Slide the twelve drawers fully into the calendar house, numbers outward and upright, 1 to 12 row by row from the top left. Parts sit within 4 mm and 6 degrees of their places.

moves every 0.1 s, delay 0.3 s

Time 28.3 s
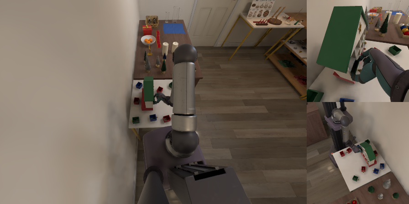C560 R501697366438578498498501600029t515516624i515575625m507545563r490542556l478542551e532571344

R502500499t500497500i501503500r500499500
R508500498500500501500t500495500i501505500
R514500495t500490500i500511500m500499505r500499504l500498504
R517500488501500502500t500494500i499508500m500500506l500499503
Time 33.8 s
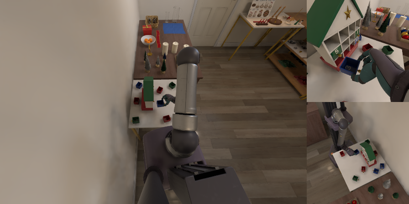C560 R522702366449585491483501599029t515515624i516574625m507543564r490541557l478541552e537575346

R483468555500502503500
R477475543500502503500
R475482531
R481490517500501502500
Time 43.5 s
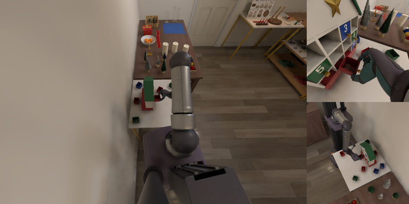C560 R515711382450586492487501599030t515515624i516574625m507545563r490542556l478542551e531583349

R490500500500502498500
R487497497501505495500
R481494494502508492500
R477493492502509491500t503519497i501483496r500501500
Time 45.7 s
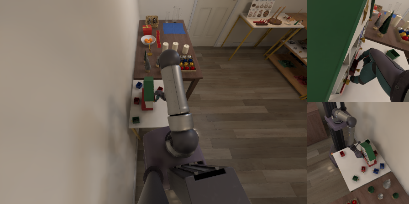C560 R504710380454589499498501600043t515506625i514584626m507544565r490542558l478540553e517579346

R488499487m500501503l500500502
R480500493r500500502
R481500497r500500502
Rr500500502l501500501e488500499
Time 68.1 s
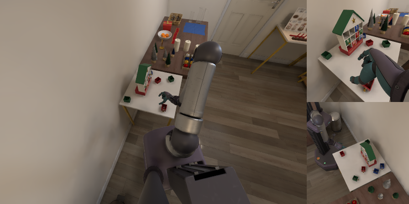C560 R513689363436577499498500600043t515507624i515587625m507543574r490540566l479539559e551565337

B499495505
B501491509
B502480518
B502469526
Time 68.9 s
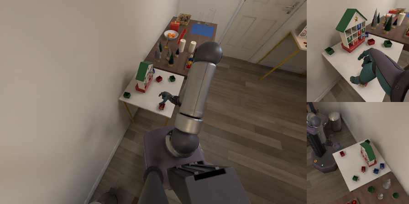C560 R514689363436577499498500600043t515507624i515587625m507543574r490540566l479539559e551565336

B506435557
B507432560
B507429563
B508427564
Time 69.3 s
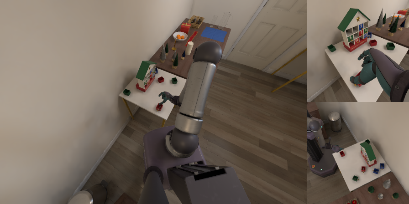C560 R513689363436577499498500600043t515507624i515587625m507543574r490540566l479539559e550565336

B508427564
B508429563
B507431561
B507435558
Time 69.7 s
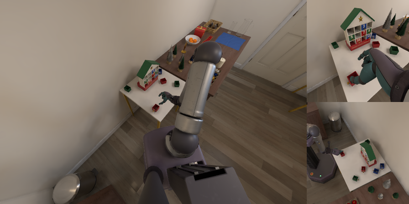C560 R513689363436577499498500600043t515507624i515587625m507543574r490540566l479539559e549565336

B506439554
B505446549
B504452542
B503460535
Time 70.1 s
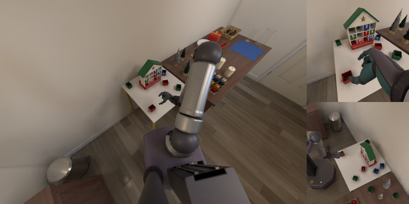C560 R513690363436577499498500600043t515507624i515587625m507543574r490540566l479539559e551565337

B502468528
B502478520
B501487512
B501494505
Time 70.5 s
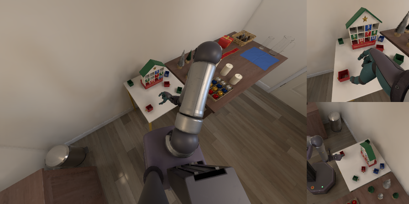C560 R513690362436577499498500600043t515507624i515587625m507543574r490540566l479539559e550565336

B505493507
B513485514
B523474524
B530464532
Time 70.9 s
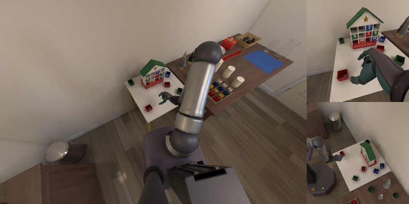C560 R513690362436577499498500600043t515507624i515587625m507543574r490540566l479539559e551565337

B536457539
B540453544
B544450547
B545449548
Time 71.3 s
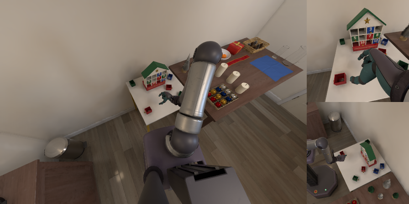C560 R513689363436577499498500600043t515507624i515587625m507543574r490540566l479539559e551565335

B544450547
B541453544
B537458540
B531464534
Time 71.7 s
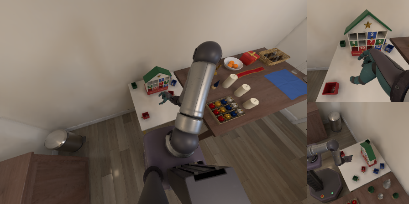C560 R513690362436577499498500600043t515507624i515587625m507543574r490540566l479539559e550565334

B524472527
B516480519
B508490510
hold
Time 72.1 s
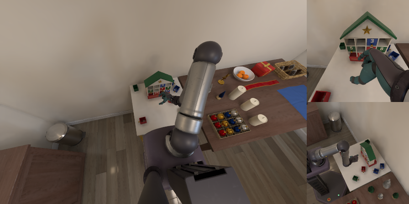C560 R513690362436577499498500600043t515507624i515587625m507543574r490540566l479539559e550565334

hold
hold
hold
hold
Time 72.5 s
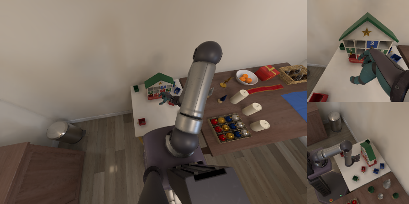C560 R513689362436577499498500600043t515507624i515587625m507543574r490540566l479539559e551565337

hold
hold
R497501496500505500500
R494502493500511500500
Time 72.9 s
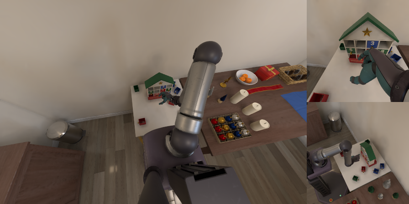C560 R513690362436577499498500600043t515507624i515587625m507543574r490540566l479539559e551565337

R490504490500517500500
R488505488500522500500
R486507485500528500500
R484508483500532499500
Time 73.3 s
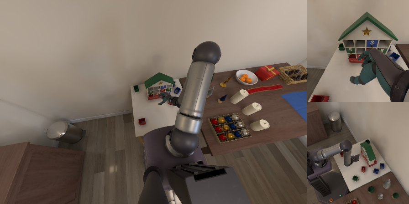C560 R512690362436577503505500600043t515507624i515587625m507543574r490540566l479539559e550565337

R482510480500535499500
R481511479499536498500
R480512478499537498500
R479512477499537499500
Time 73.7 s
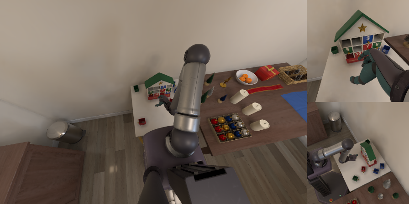C560 R507692358439576522534500594043t515507624i515587625m507543574r490540566l479539559e544570342

R478512477499538499500
R478512478499538499500
R477512478499538499500
R477512478499537499500
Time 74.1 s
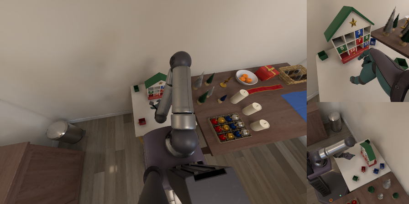C560 R502695354451577541565500576043t515507624i515587625m507543574r490540566l479539559e532583349

R477512478499537499500e461536500
R477512479499537499500e453521494
R477512480499537500500e452513490
R476512480499538500500e456508489
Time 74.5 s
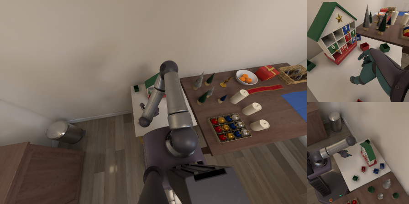C560 R494700347476578558592500539043t515507624i515587625m507543574r490540566l479539559e520598353

R476512480499538500500e463512489
R476512481499537500500e473516492
R476512482499537501500
R477512483499537501500
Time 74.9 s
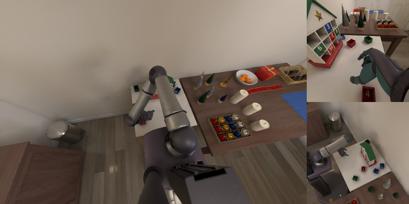C560 R488703342498578562600500504043t515507624i515587625m507543574r490540566l479539559e506605351

R477513484499537501500
R478513484499537500500
R478513484499537501500
R478513485500537501500
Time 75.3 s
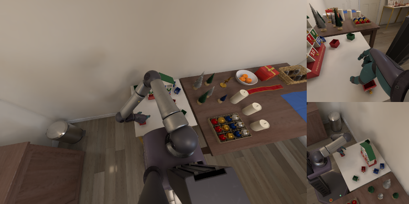C560 R480708335526579556591500458043t515507624i515587625m507543574r490540566l479539559e498611349

R480512487500536501500
R482512489500535501500
R485512490499532501500
R487511492500529501500e509521501
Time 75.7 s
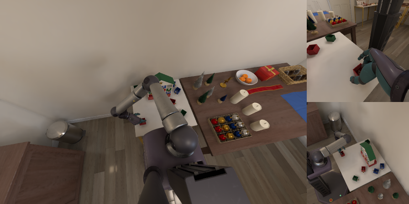C560 R475712330544579542570500428043t515507624i515587625m507543574r490540566l479539559e497619348

R490510493500524501500
R493509495500520501500
R497506497500513501500
R499503498
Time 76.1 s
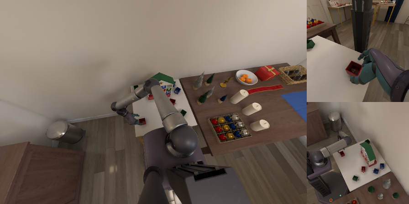C560 R469716326557580522536500407043t515507624i515587625m507543574r490540566l479539559e498626348

hold
hold
hold
R501506499t500504500i500494500
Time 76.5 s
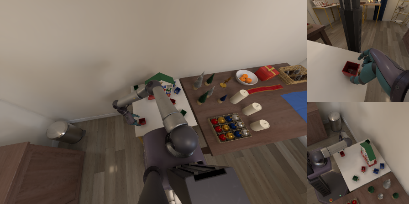C560 R467718325559580513522500402043t515507624i515587625m507543574r490540566l479539559e501630348

R501512499
R501517499t500504500i500494500
R501517499t500504500i500495500
R501514499i500495500
R501509499500500500500t500503500i500495500
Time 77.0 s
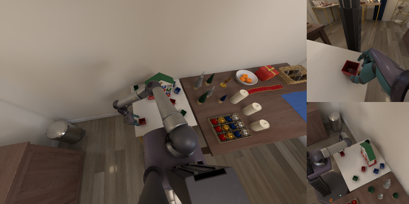C560 R467720325559580513522500402038t515510624i515582625m507543574r490540566l479539559e501631348

Rt500504500i500495500
Rt500499500i501500500
Rt501506500i501495500m500500499r500500499
R501500499t501513498i502488498m500500497r500500497l500501498
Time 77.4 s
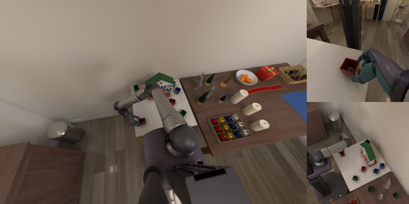C560 R467725325559580513522500402032t515513624i515576625m507543574r490540566l479539559e499634346

Rt501518497i501483497l501500497
R502499500500499500500m500500497r500500497l501501497
R506492502500495500500t501518497i502482496m500500497r500500497l501501498
R511485505500490499500m500500497r500500497l500500498
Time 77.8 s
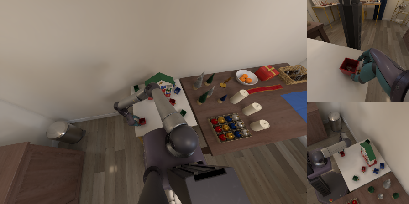C560 R467725325559580513522500402030t515514625i515575625m507543573r490540565l479539559e499634346

R520478510501484499500m500500497r500500497l500500498
R529474515501478498500m500500497r500500497l500500498
R539472521501474498500
R546470525501471497500m500500497r500501498l500501498
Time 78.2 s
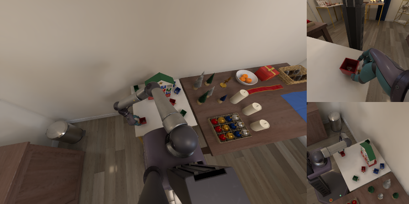C560 R469723325558580515526500403029t515515624i515575625m507543569r490540561l479540555e499633347

R551470529502470497500e524463511
R554470530502470498500
R555472531502470498500m500501498r499501499l500501499
R555473532502470498500
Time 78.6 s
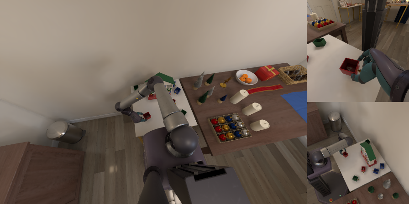C560 R481714333552578533554500416029t515515624i516575625m507544565r490541558l479541552e503623350

R555474532503470498500
R556474533503470498500r500501499
R556474533503470498500e539455498
R556475534503470498500
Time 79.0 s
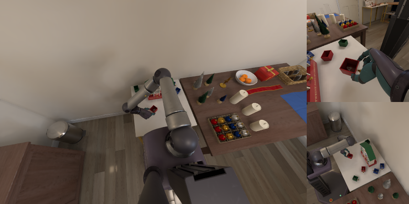C560 R495707343541577549576501435029t515515624i516575625m507544563r490541557l478542551e513611353

R556475536503470499500
R556476537503470499500
R555476537503470500500
R553478537503470500500
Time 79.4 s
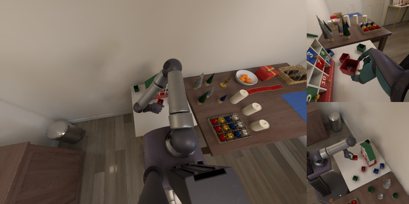C560 R514697356521574564595501468029t515515624i516575625m507544563r490542556l478542551e524595353

R548480535502471500500e547459475
R542482533502472500500
R533486530502476500500
R524489526502481500500
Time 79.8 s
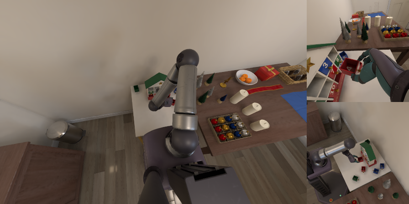C560 R529691367501572569600501497029t515515624i516575625m507544563r490542556l478542551e539579347

R513493518501488500500
R506496510
hold
R500499500501499500500
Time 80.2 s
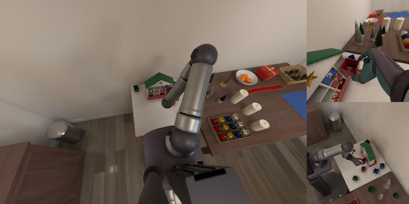C560 R540686378480571568596501527029t515515624i516575625m507544563r490542556l478542551e551569340

hold
hold
hold
R500500503
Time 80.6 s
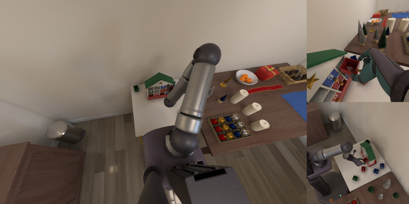C560 R541685380478571567595501530029t515515624i516575625m507544563r490542556l478542551e553567338

R500500506
R501501508
R502502508499501500500
R500500509497503499500
R496497511495505498500
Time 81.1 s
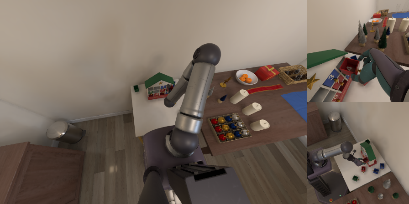C560 R541685380478570568595501530029t515515624i516575625m507544563r490542556l478542551e553568338

R492494516493508497500t503518497m500501500r500501500
R489493521492510497500
R489494524492508498500
R491495523494506499500
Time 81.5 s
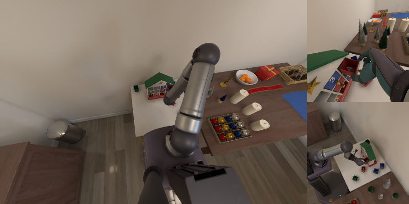C560 R541685384480572566596501528030t514515624i516574625m507544563r490542556l478542551e551567338

R494497517
hold
hold
hold
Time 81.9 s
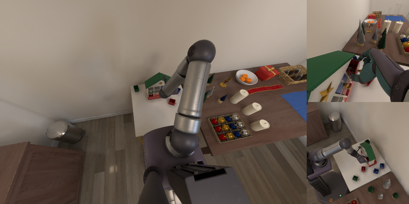C560 R538684391488578562598500519030t516515624i516574625m507545563r490543556l478542551e545564338

hold
R501500499t501514498i501487498
Rt500505500i500496500
R501501499t500499500i500501500
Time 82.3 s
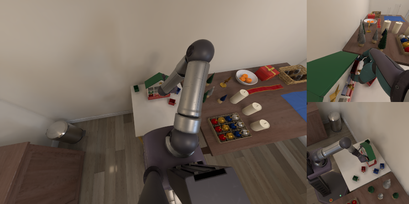C560 R537684393489579561598500518030t516515624i516574625m507545563r490543556l478542551e544564338

R501500498t500497500i500503500
R500500491501500500500t500495500i500504500
R498499484502500500500t500491500i500511500m500499505r500499502l501498502
R491500481503500500500t500494500i500509500m500498507r500498506l501497503
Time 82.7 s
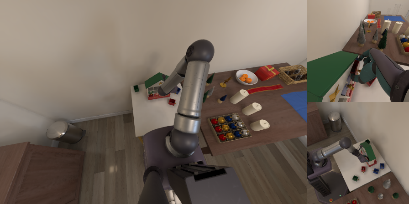C560 R537684393489579561598500518033t516513624i515576625m507545563r490543556l478542551e544564338

R483500483503500500500t500497500m500498507r500499504l500498506
R480500489m500500506r500499502
R481500497t500501500r500500502l500500503
R487499509m499500503l501500502
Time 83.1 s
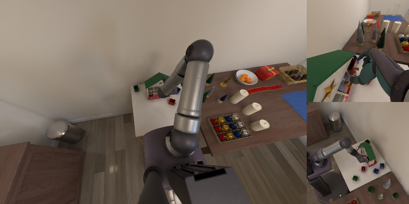C560 R536684389489577562598500518044t516506624i515586625m507544568r490541560l479539554e544564338

R492499518r500500502
R496499517m500500501r500500502l500500502
Rr500500502l500500501
Rr500500502
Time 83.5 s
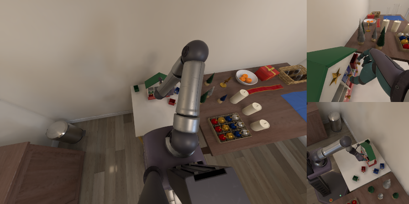C560 R530684389489577563598499518044t516507624i515587625m506543574r490541563l479539558e540565340

hold
Rr500499501
Rr500499501
R502500494
